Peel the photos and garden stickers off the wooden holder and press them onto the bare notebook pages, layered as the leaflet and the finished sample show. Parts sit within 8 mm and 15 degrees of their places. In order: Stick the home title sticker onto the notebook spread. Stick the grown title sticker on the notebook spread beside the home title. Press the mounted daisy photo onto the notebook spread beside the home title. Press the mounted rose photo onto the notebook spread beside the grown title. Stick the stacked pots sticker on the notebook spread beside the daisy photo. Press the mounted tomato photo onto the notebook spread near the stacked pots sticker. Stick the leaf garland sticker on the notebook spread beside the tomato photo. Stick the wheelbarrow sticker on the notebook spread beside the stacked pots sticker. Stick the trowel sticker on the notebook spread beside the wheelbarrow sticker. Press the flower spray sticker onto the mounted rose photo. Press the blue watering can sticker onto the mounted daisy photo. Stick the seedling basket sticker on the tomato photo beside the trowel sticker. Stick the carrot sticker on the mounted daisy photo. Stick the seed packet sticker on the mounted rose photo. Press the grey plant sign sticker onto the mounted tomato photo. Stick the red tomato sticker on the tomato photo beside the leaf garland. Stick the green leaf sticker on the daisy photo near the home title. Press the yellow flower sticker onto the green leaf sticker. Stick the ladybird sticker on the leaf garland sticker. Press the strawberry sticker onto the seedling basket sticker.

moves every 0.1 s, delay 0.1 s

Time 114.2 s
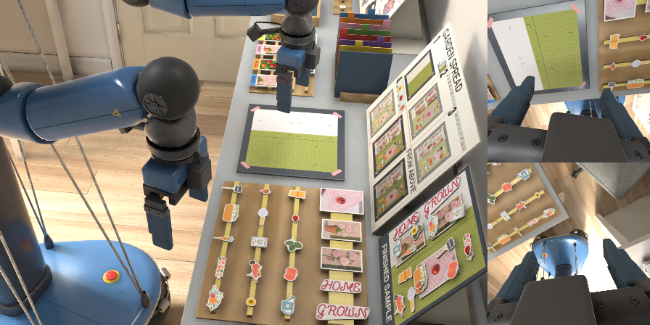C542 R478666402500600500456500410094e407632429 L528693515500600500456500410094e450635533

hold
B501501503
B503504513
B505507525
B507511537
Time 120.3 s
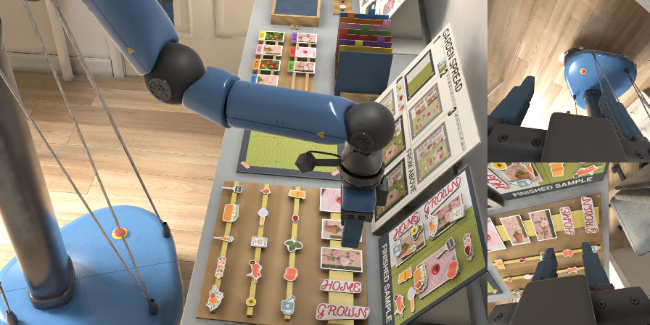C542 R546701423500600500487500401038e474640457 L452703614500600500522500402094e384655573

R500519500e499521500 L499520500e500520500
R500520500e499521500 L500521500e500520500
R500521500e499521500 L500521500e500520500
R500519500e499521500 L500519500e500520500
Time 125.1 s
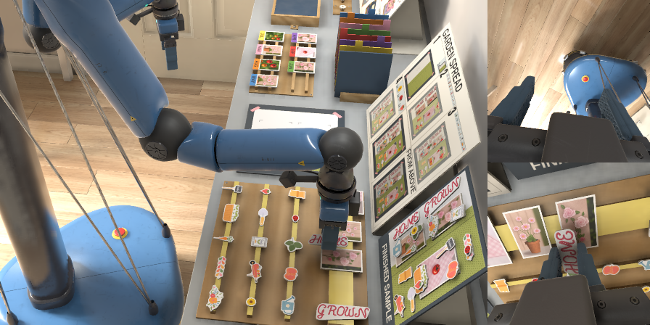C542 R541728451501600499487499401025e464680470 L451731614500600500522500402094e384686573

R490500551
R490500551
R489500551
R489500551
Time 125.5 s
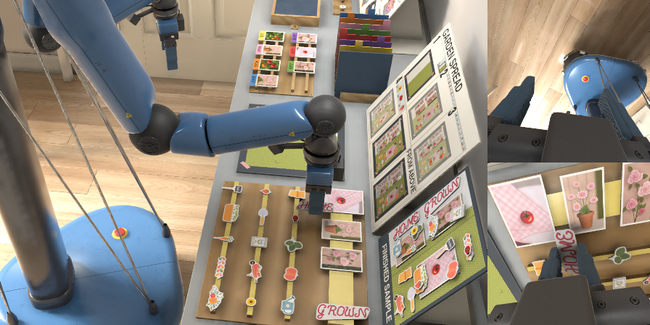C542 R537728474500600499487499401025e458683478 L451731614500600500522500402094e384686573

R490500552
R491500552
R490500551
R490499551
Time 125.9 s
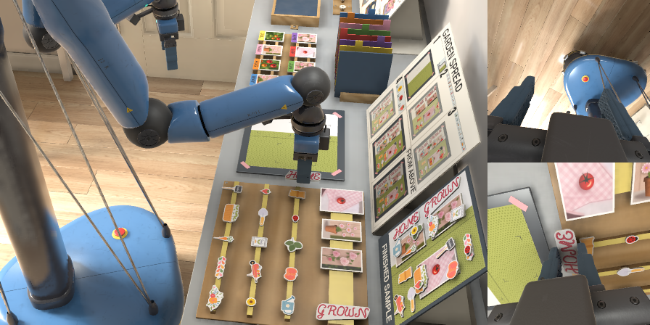C542 R533728497500600499487499401025e455684484 L451731614500600500522500402094e384686573

R490499551
R490499551
R490500552
R490500552
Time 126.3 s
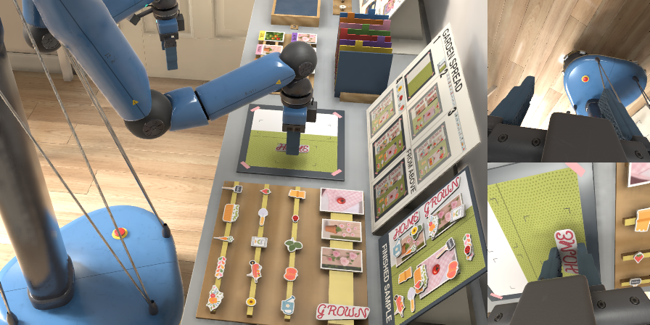C542 R529728520500600499487499401025e455683491 L451731614500600500522500402094e384686573

R491500551
R491500551
R490501550
R490503547
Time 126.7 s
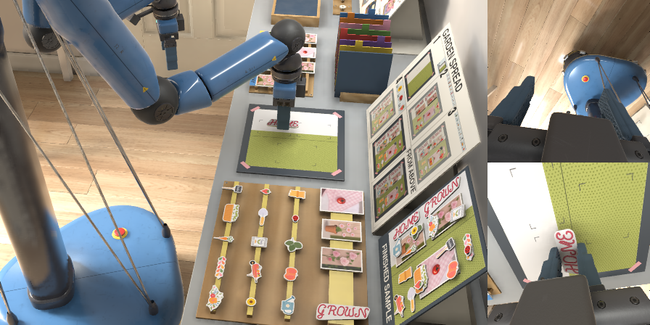C542 R525728543500600499487499401025e458680500 L451731614500600500522500402094e384686573

R492507542501500500500
R494512531
R496514520
R498509510
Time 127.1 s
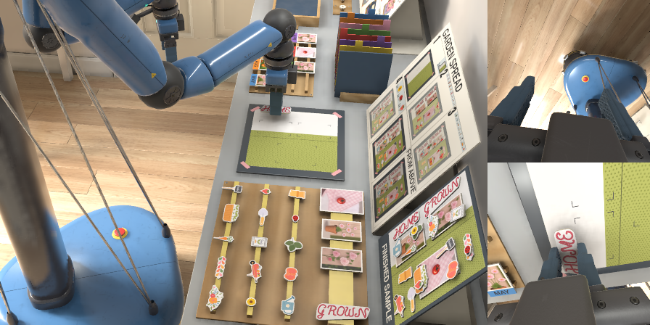C542 R522733558500600500487500401025e460677507 L451731614500600500522500402094e384686573

hold
hold
hold
R500504499
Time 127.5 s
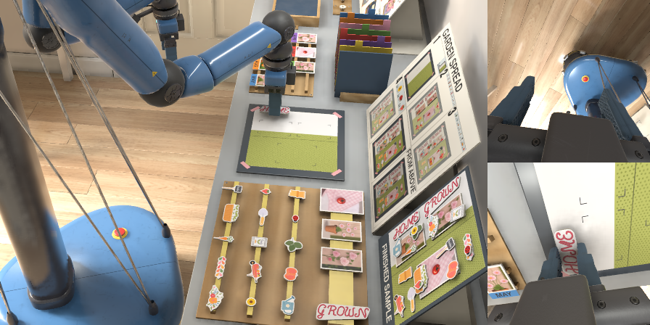C542 R522734558500600500487500401025e460677507 L451731614500600500522500402094e384686573

R501508499
R501508499
R500504500500501500510
R500502500500501500505
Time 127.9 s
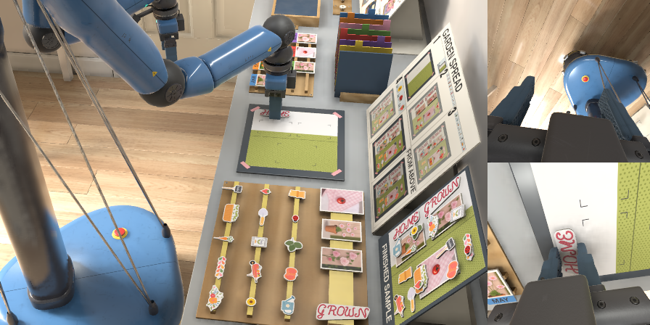C542 R522737557500600500487500401025e460677507 L451731614500600500522500402094e384686573

hold
hold
R500499500
R500496500
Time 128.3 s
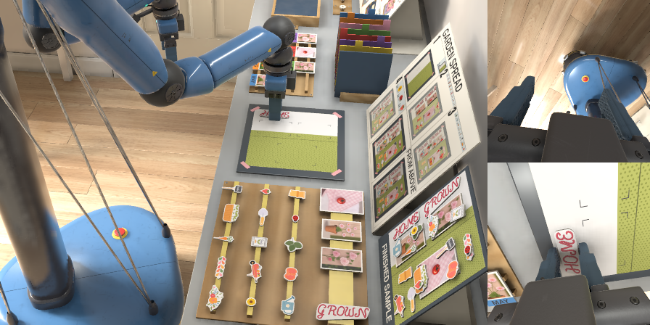C542 R522737558500600500486500401030e460677507 L451731614500600500522500402094e384686573

R499493500
R499495500
hold
hold
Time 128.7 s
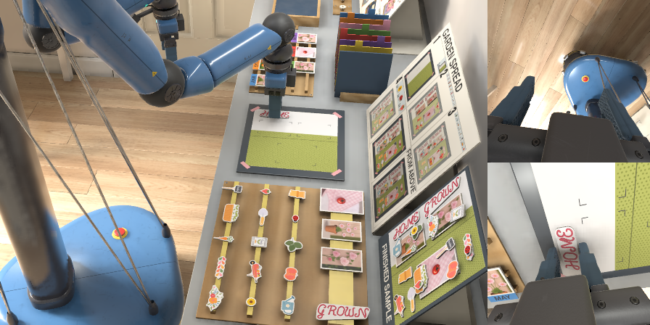C542 R522735558500600500486500401030e460677507 L451731614500600500522500402094e384686573

R500500500500500500478
hold
hold
R500499500
hold
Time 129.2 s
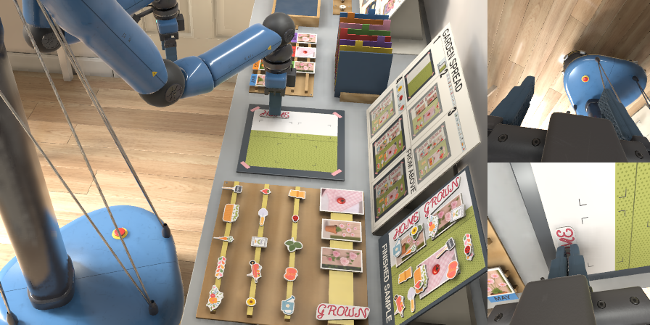C542 R522735558500600500486500401006e460677507 L451731614500600500522500402094e384686573

hold
R500502500
R500505500
R500506499
hold
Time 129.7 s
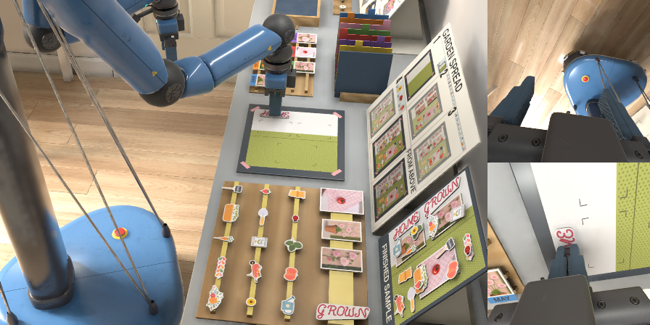C542 R522736558500600500486500401006e460677507 L451731614500600500522500402094e384686573

hold
R500495500
R500489497500500501537
R502485487500499500500
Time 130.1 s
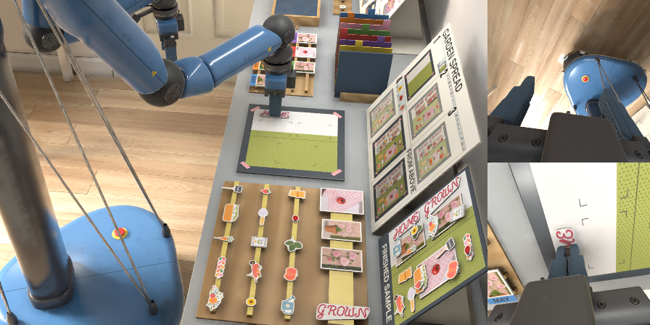C542 R522735558500600500486500401006e460677507 L451731614500600500522500402094e384686573

R504484475
R506487461
R508491452
R509495448
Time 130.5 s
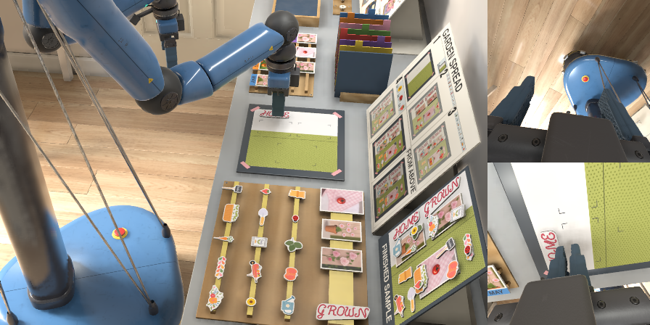C542 R524729544500600500487501401023e457681499 L451731614500600500522500402094e384686573

R509498447500499501500
R508500447
R508500447499499500500
R508500447
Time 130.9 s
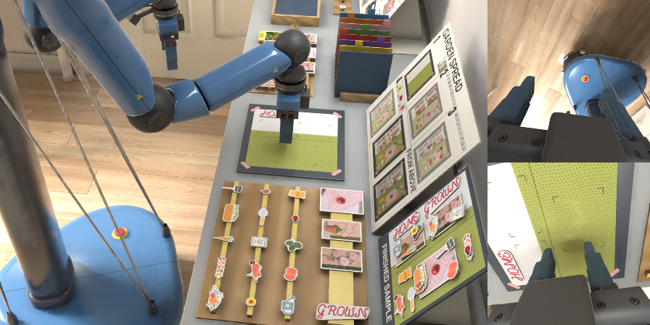C542 R527728521499600501488501401043e455683490 L452731614500600500522500402094e384686573

R508500447
R509500448
R509500448
R508501447499499500500
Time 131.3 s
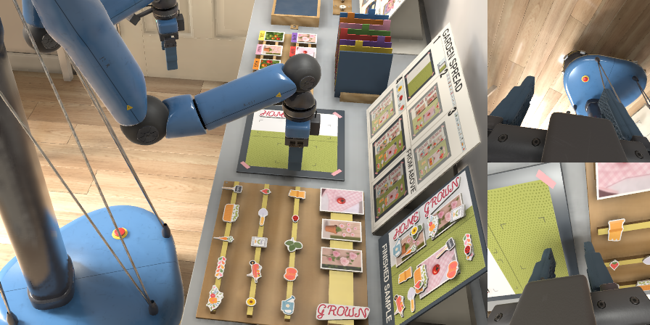C542 R531728498500600501489501401043e454684483 L451731614500600500522500402094e384686573

R508500447
R508500448
R509500448
R509500447500499500500
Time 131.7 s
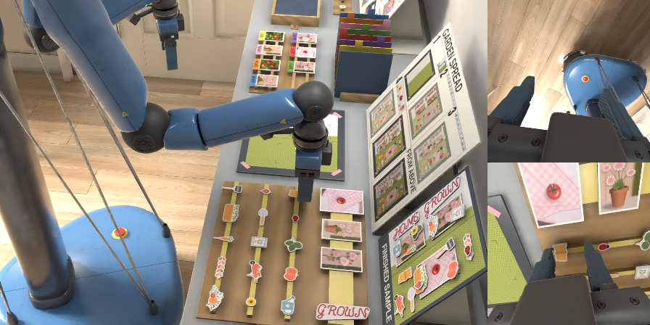C542 R534728474500600501490501401043e456683477 L451731614500600500522500402094e384686573

R509500447
R509499448
R509499448499500499500
R508499448499499499500
